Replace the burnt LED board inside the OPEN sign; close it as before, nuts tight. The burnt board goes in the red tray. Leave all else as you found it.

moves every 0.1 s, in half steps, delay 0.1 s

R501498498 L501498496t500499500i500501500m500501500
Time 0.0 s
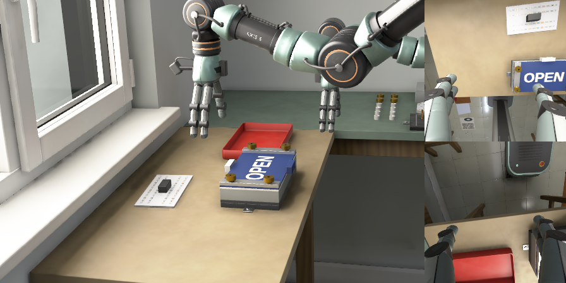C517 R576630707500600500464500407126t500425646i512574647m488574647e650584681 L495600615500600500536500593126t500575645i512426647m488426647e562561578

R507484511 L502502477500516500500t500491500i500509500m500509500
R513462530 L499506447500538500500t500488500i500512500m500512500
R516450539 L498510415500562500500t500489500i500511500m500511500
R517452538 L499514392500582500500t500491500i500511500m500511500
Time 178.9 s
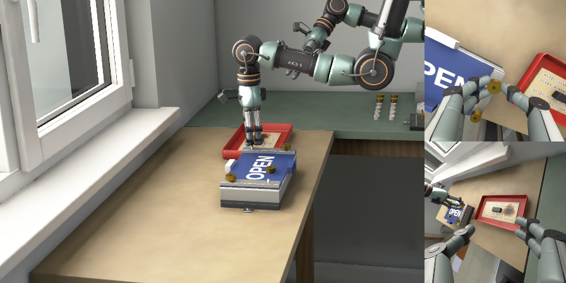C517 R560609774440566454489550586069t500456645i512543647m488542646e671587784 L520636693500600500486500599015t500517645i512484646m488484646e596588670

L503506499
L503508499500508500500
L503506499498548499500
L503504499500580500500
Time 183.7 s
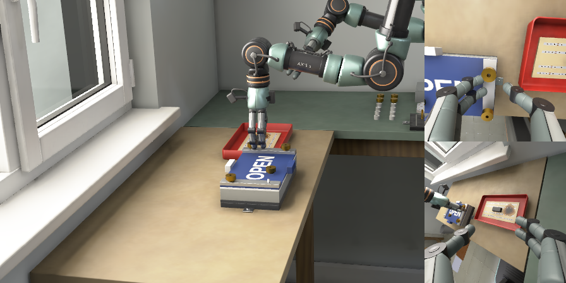C517 R560609773440566454489550586069t500456645i512543647m488542646e671587784 L522638695500600499526501596031t500522645i512470648m488477647e597588674

L431498510i500510498
L456498481i500504499m500511498
L493498459i500501500m500505499
L526496456
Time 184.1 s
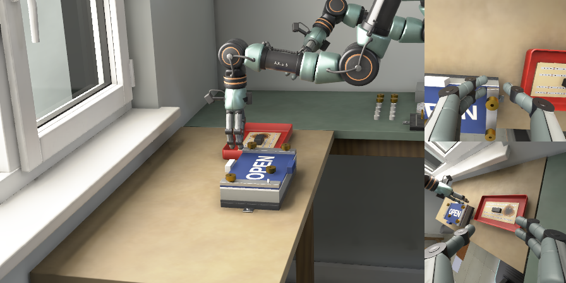C517 R559609774440566454489550586069t500456645i512543647m488542646e671587784 L511638694500600499527501596026t500522645i512479646m488478647e588586674

L561496460m500500499
L581498469m500499500
L587504492m500499500
L566502517t500491498
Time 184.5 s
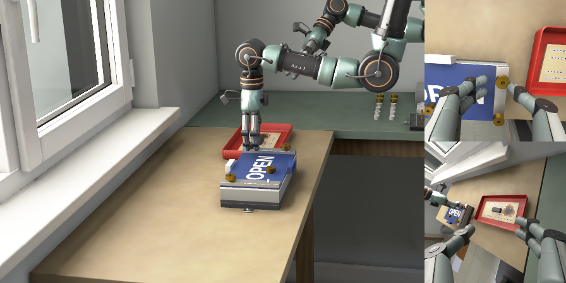C517 R560609774440566454489550586069t500456645i512543647m488543646e671587784 L524638688500600500527500596031t500527646i512479647m488479646e598589666

L535498523t500497499
hold
L499500502
Lt500501500
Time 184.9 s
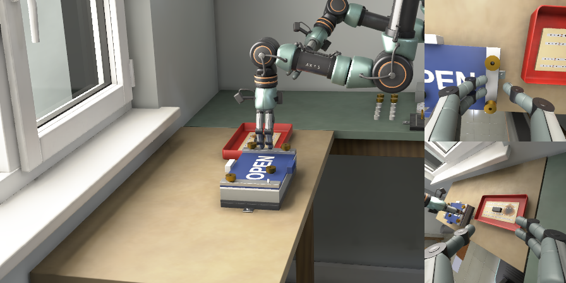C517 R560609774440566454489550586069t500456645i512543647m488542646e671587784 L530638691500600500527500596026t500522645i512479647m488478646e606590669

L499498502
L480498514
L456498529
L432498538
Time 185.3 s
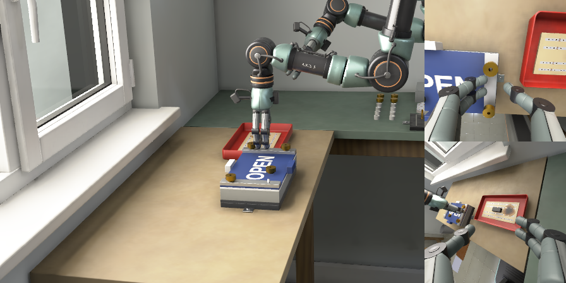C517 R560609773440566454489550586069t500456645i512543647m488542646e671587784 L527638693500600499527501596028t500523645i512478647m488478646e604590671

L415498536502502501500i500505499
L431500510i500510498m500502500
L456498481i500504499m500511498
L492498461i500501499
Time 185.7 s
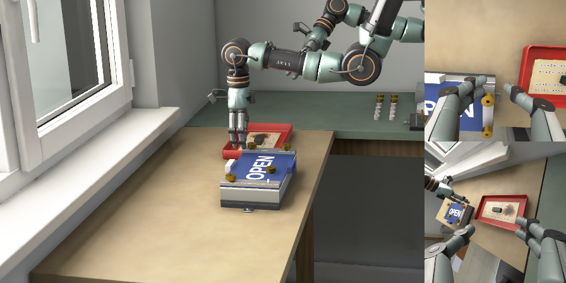C517 R559609774440566454489550586069t500456645i512543647m488542646e671587784 L512638696501600499527500596028t500523645i512479647m488477647e588586674

L526496456m500502500
L561496458i500499500
L583498467
L585504493
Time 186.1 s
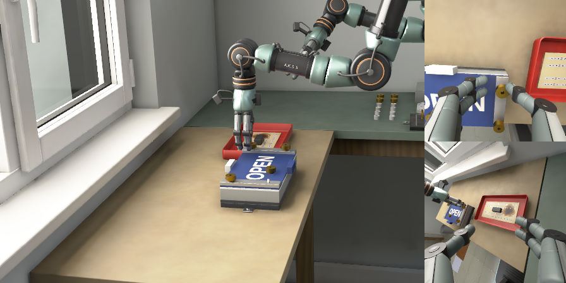C517 R560609774440566454489550586069t500456645i512543647m488542646e671587784 L519637689499600501527499596034t500530647i512479646m488479647e593588667

L560502521t500491499
L510500539500500500500t500497500
L463500540
L430500537
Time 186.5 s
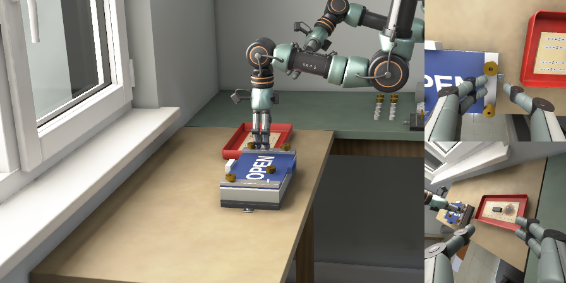C517 R560609773440566454489550586069t500456645i512543647m488542646e671587784 L527638693500600500527500596027t500522645i512478647m488479647e604590670

L414498536
L429498509i500510498m500501499
L457498483m500511498
L494498462i500501500m500505499
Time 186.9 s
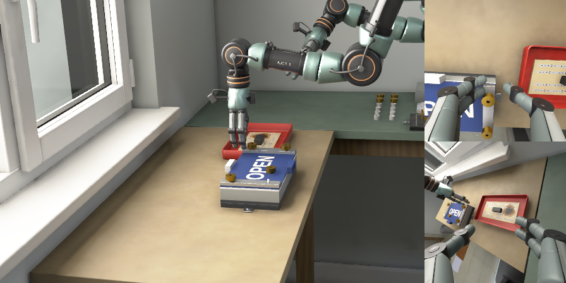C517 R559609774440566454489550586069t500456645i512543647m488542646e671587784 L512639696501600500527500596027t500522646i512479646m488477647e588586674

L526496456m500501500
L559496457
L581498467
L585504491
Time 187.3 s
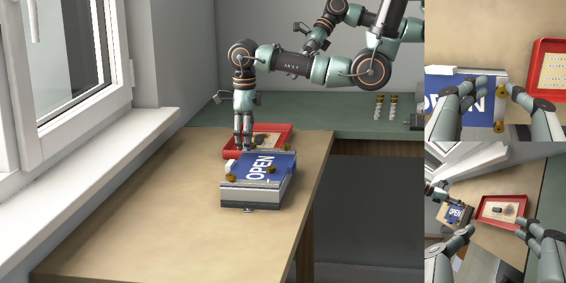C517 R560609774440566454489550586069t500456645i512543647m488542646e671587784 L519637689499600501527499596034t500530647i512478647m488479647e593588667

L560502521t500491498
L510498539t500497499
L463500540t500499500
L429500539t500501500
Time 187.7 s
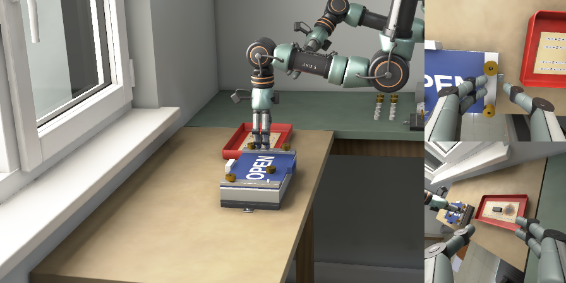C517 R560609773440566454489550586069t500456645i512543647m488542646e671587784 L527638693500600500527500596026t500522645i512478647m488479647e604590670

L414498536i500505499
L429498509i500511498
L451496483i500505499m500511498
L494498462i500501500
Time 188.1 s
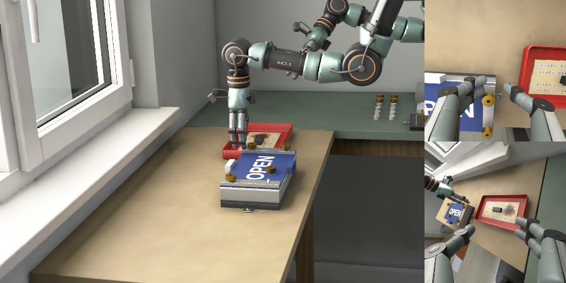C517 R560609773440566454489550586069t500456645i512543647m488542646e671587784 L513638696501600500527500596028t500523645i512479646m488476647e589586675

L525496458m500502499
L561496458
L584498466
L585504491t500496499m500499500
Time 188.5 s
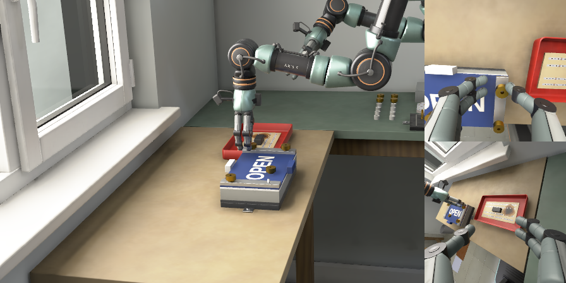C517 R560609774440566454489550586069t500456645i512543647m488542646e671587784 L518637689499600501527499596032t500529646i512479647m488479646e593588667

L562508522t500492499
L510500539t500497500
L466500537t500499500
L452498511t500501500
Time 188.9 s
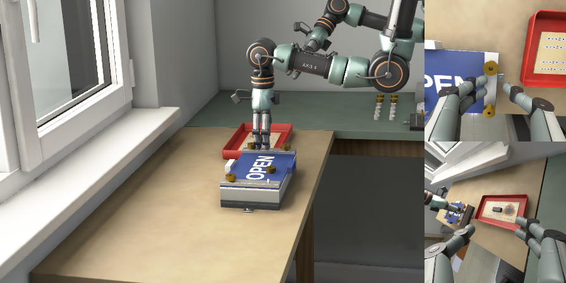C517 R560609773440566454489550586069t500456645i512543647m488542646e671587784 L527638693500600500527500596026t500522645i512478647m488479646e604590670

L456496491
L475498487i500507498
Li500503499
Li500501500
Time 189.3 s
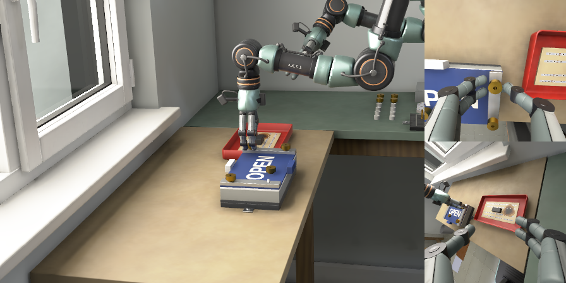C517 R559609774440566454489550586069t500456645i512543647m488542646e671587784 L520638692500600500527500596027t500523645i512478646m488479646e596588670

hold
hold
hold
L500500500500502500500t500495500i500505500m500504500
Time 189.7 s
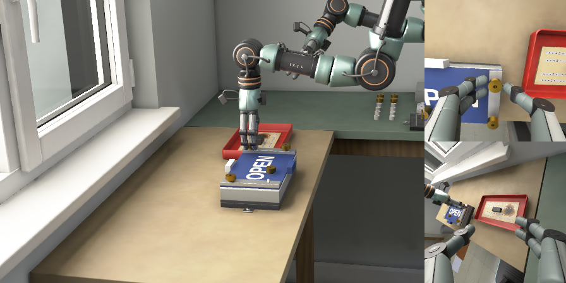C517 R560609774440566454489550586069t500456645i512543647m488542646e671587784 L520638692500600500527500596027t500523645i512479647m488479646e596588670

hold
L503498499500502500500i500505500
L503498499500510500500t500501500i500505500m500504500
L503498499500548500500t500501500i500505500m500504501
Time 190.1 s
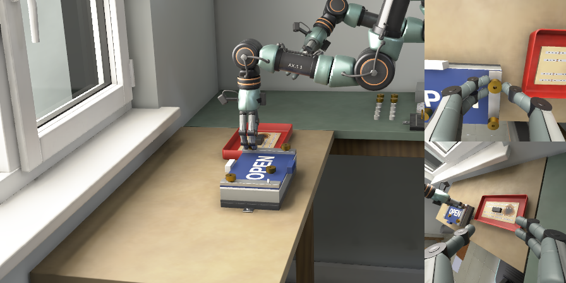C517 R560609774440566454489550586069t500456645i512543647m488542646e671587784 L520638692500600500530500596020t500520646i512483647m488482646e596588670

L501498498500586500500i500505500
L501498498500606500500i500501500m500505500
L503500499500608500500m500506500
L502500501500608500500t500495499i500503499m500503499
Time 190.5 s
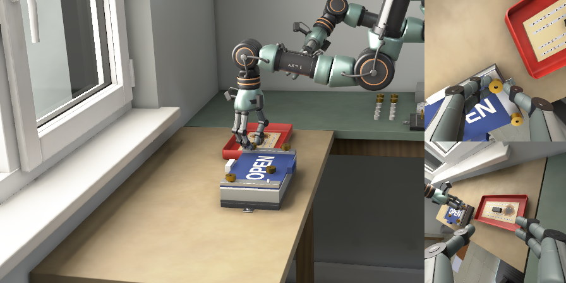C517 R560609774440566454489550586069t500456645i512543647m488542646e671587784 L520638692500600500581500559019t500522646i512486647m488486647e596588670

L502498501502610501500t500490497i500508497m500504498
L502498501502606501500t500487495i500511496m500505497
L502498501500608500500t500490496
L501496503499608502500t500489496i500512495
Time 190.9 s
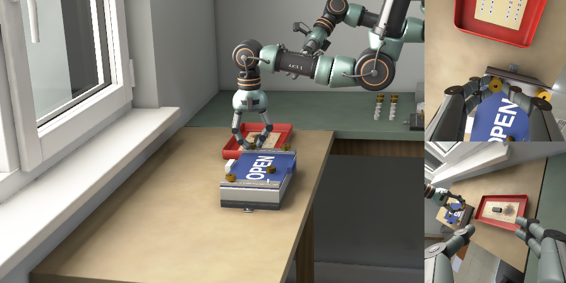C517 R560609773440566454489550586069t500456645i512543647m488543646e671587784 L520639692500600500598500482015t500519645i512485647m488488646e596588670

L503496503500604500500i500514494m500504498
L503498503500580500500t500488495i500515494
L504498501500470500500i500516494
Lm500501500
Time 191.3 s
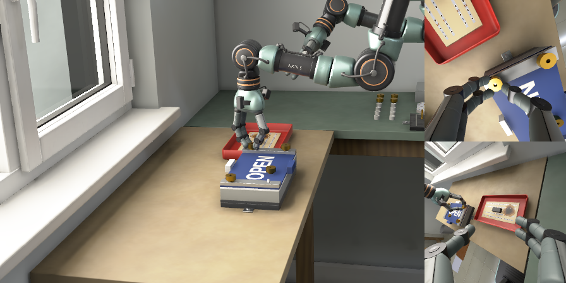C517 R559609773440566454489550586069t500456645i512543647m488542646e671587784 L520639691500600500571500430013t500518645i512484647m488492644e596588670

hold
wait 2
L502498501500500500500
hold
hold
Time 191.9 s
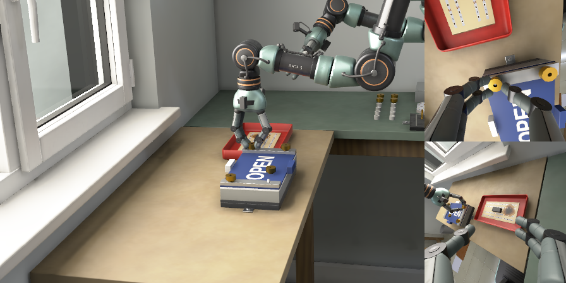C517 R560609773440566454489550586069t500456645i512543647m488542646e671587784 L520639691500600500585500447014t500518645i512484647m488490645e596588670

hold
L502498501500500500500
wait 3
L502498501500496500500t500491497i500514495
L504498501500494500500t500496499i500505498m500501500
Lt500501500i500499500m500499500
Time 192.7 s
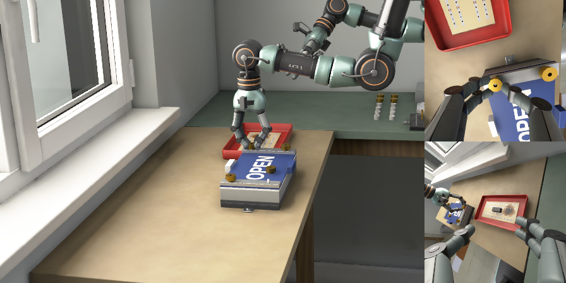C517 R560609773440566454489550586069t500456645i512543647m488543646e671587784 L520639691500600500585500448014t500518645i512484647m488490645e596588670

L504496501500498500500t500502500i500498500m500498500
L504486501500500500500t500503500i500497500m500496500
L503478497500496500500t500504500i500496500m500495500
L507474479500462500500t500509500i500489499m500486500
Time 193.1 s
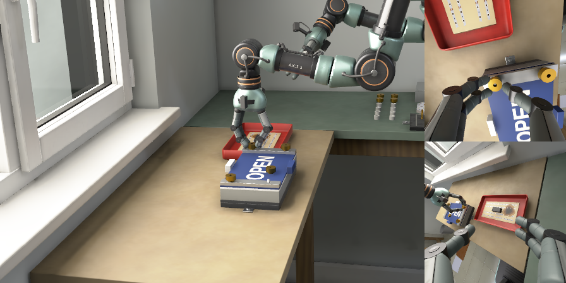C517 R560609773440566454489550586069t500456645i512543647m488542646e671587784 L520638692500600500586500449019t500521645i512482648m488487646e596588670

L511476457500424500500t500506500i500491499
L517486434502406501500i500494499
L522496417502404501500
L524498407500404500500
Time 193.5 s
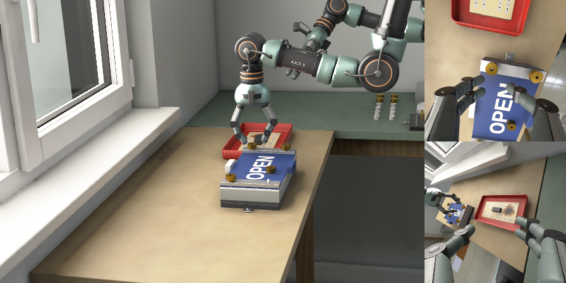C517 R560609774440566454489550586069t500456645i512543647m488543646e671587784 L522633683500600500600500494036t500528645i512473647m488475646e597589661

L524498405500402500500
L523500409502402501500
L523500415503402499500
L518502430501402498500
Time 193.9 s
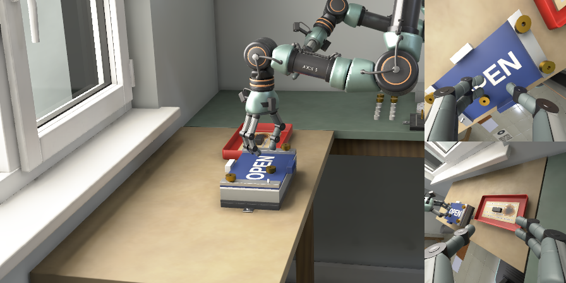C517 R560609773440566454489550586069t500456645i512543647m488542646e671587784 L527633663499600500578500563037t500528645i512473646m488473646e601584636

L514504448500408500500
L509504474500442500500
L505500493
hold
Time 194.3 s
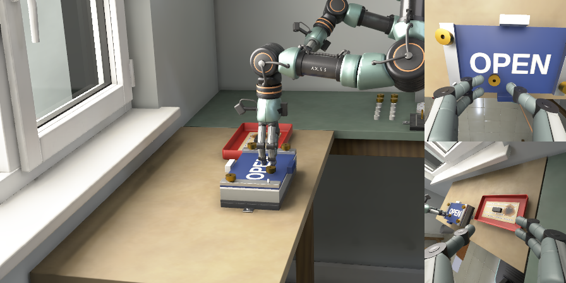C517 R560609773440566454489550586069t500456645i512543647m488542646e671587784 L529634651500600501528500596037t500528645i512473646m488473646e603577622

hold
hold
hold
L502510501t500496500i500505500m500504500
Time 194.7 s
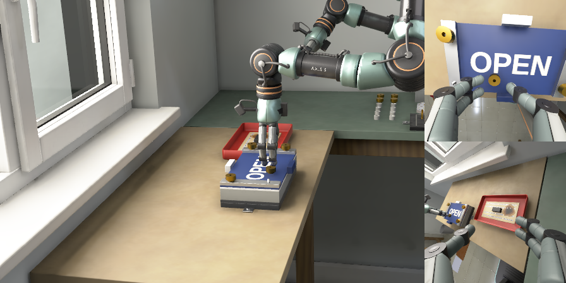C517 R560609773440566454489550586069t500456645i512543647m488542646e671587784 L529634651500600500527500596037t500528645i512473646m488473646e603577622

L502524501
L502528501t500496500
L502524501t500496500i500505500m500504500
L502514501t500496500i500505500m500504500
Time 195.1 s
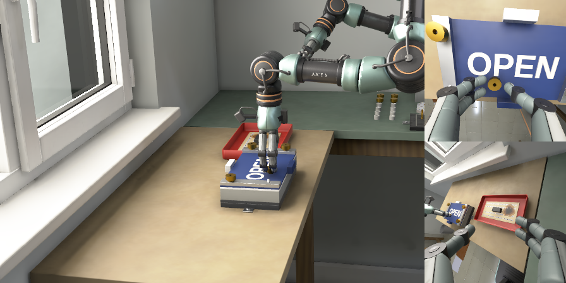C517 R560609773440566454489550586069t500456645i512543647m488542646e671587784 L529640651500600500527500596029t500524645i512477646m488477646e604578624

L502504501t500496500
L502500501500498500500t500496500i500505500m500504500
Lt500496500i500505500
L502498501499496502500t500496500i500505500m500504500
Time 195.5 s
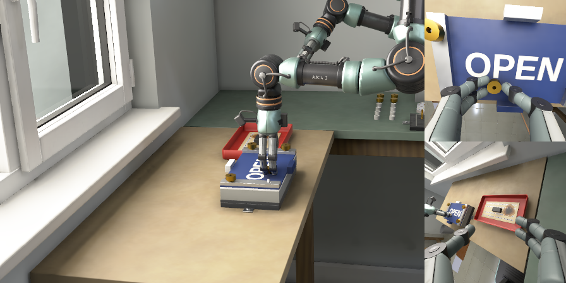C517 R560609773440566454489550586069t500456645i512543647m488542646e671587784 L529641651500600500526499596020t500519645i512482646m488481646e604579625

Lt500501500i500499500
L502498501500496500500i500499500m500504501
L502496501
L502480501t500499500i500501500m500499500
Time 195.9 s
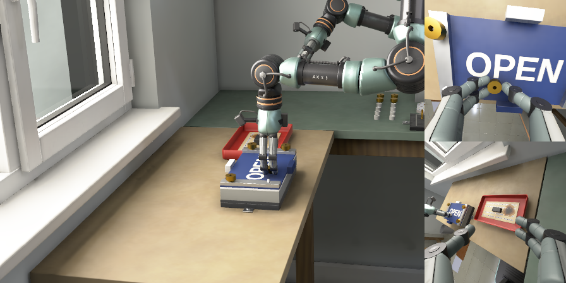C517 R560609773440566454489550586069t500456645i512543647m488542646e671587784 L529641651500600500524500597020t500520645i512483647m488484647e604579625

L503464497500498500500t500493498i500505498m500502498
L500466477500486500500t500491498i500507498m500504498
L497478454500472500500t500493498
L494490432500466500500t500500501i500501501m500501501
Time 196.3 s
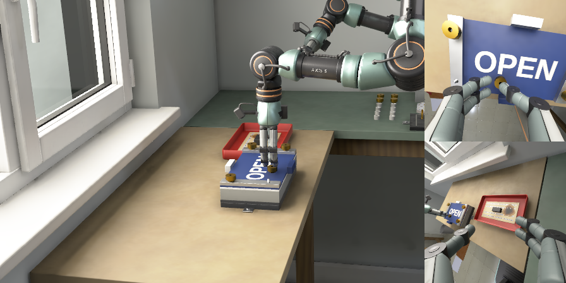C517 R560609774440566454489550586069t500456645i512543647m488542646e671587784 L529635648500600500517500599010t500514644i512487645m488486645e603576621

L492496436500472500500t500499501i500502501m500502501
L497498467t500499502i500502501m500502501
Lt500497501i500504501m500504501
Lt500496500i500504500m500504500
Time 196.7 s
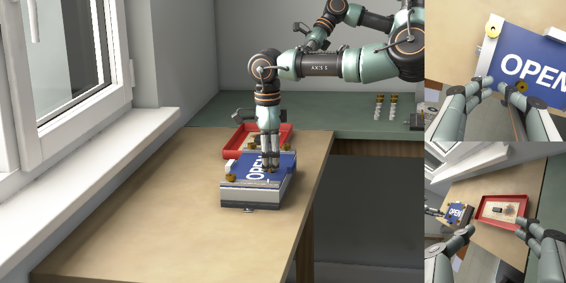C517 R560609773440566454489550586069t500456645i512543647m488542646e671587784 L527635638500600500501500600006t500512645i512489646m488488646e602568611

Lt500495500i500505500m500505500
L502494501t500506500i500493500m500494500
L503488499t500516500i500483500m500484500
L501484503500508500500t500519500i500481500m500481500
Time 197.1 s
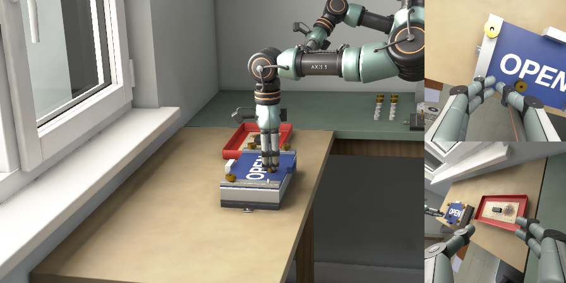C517 R560609773440566454489550586069t500456645i512543647m488542646e671587784 L527634638500600500501500600004t500511645i512490647m488490647e602568611

L500486517500532500500i500486500m500486500
L498490529500558500500
L496492535500576500500
L494490540500588500500
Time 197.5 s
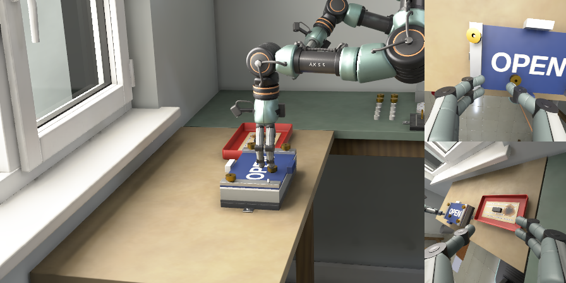C517 R560609773440566454489550586069t500456645i512543647m488542646e671587784 L527632642500600500531500595037t500528645i512474647m488473647e601569612

L494490542499592502500
L494492540499592502500
L495492539500592500500
L495490539498590499500
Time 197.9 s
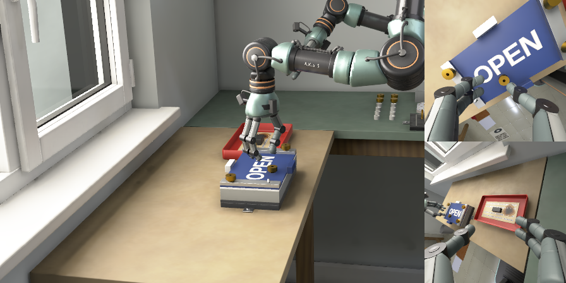C517 R560609773440566454489550586069t500456645i512543647m488542646e671587784 L525630651500600500585500553038t500528645i512473647m488473647e600575621

L494490540500590500500
L494492540500588500500
L498494531499572502500
L498494523499554502500
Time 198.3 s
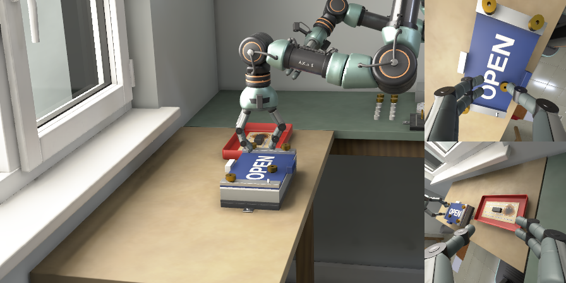C517 R560609773440566454489550586069t500456645i512543647m488542646e671587784 L524629659500600500600500491038t500528645i512473647m488473647e598581631

L500496513500528500500
hold
hold
L507502492500456500500
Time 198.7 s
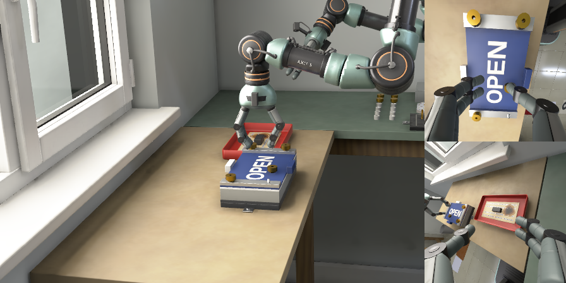C517 R560609773440566454489550586069t500456645i512543647m488542646e671587784 L523629662500600500596500473038t500528645i512473647m488473647e597582635

L513506486500414500500
L517510481500398500500
L521514476500396500500
L522514474500396500500
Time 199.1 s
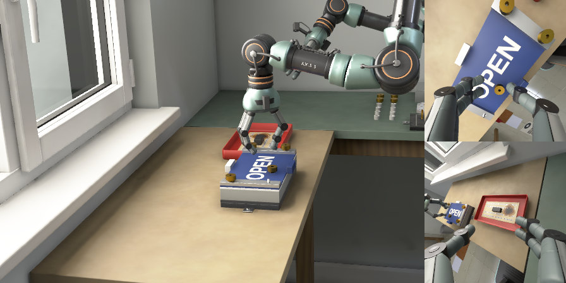C517 R560609773440566454489550586069t500456645i512543647m488542646e671587784 L526631658500600500594500533038t500528645i512473647m488473647e599581631

L521514476500398500500
L518512479500398500500
L514508484500404500500
L509504493500438500500
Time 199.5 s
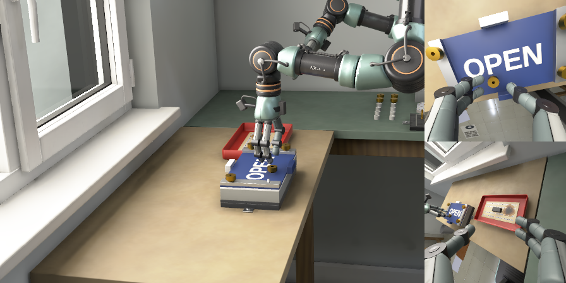C517 R560609773440566454489550586069t500456645i512543647m488542646e671587784 L530634653500600500544500590038t500528645i512473647m488473647e603578624

hold
hold
hold
L502510501499500502500t500495500i500505500m500505500
